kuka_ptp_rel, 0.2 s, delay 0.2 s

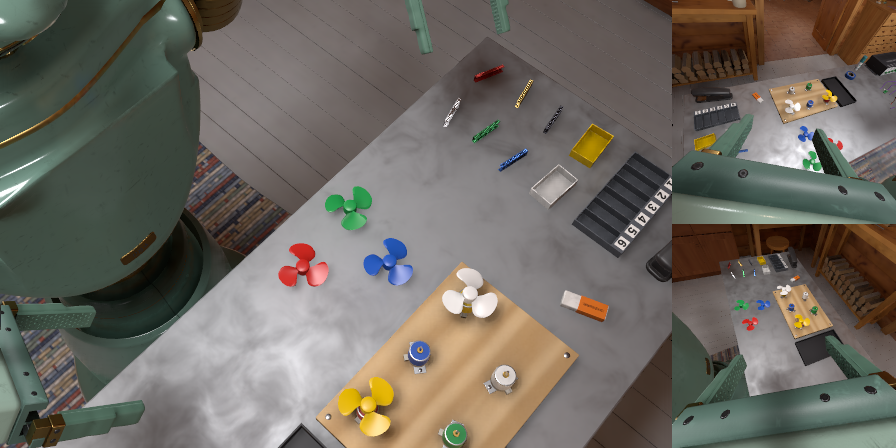R joints 71 48 -17 143 -117 109 -33, 371 -129 309, 31 68 -67, 95 -21 23, 110. L joints 82 129 -56 134 -60 52 -45, 365 400 305, 70 -38 -60, -50 -86 -5, 83. Torso joints 242. Camera 652 -111 935, -32 33 -89, 73 69 -1

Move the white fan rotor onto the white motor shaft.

R: PTP_REL {A1 0.02, A2 -0.02, A3 -0.05, A4 -0.03, A5 -0.03, A6 -0.01, A7 -0.01}
L: PTP_REL {A1 -2.76, A2 -9.10, A3 0.03, A4 -5.91, A5 -0.69, A6 3.54, A7 -8.08}
L: GRIP(54.7)
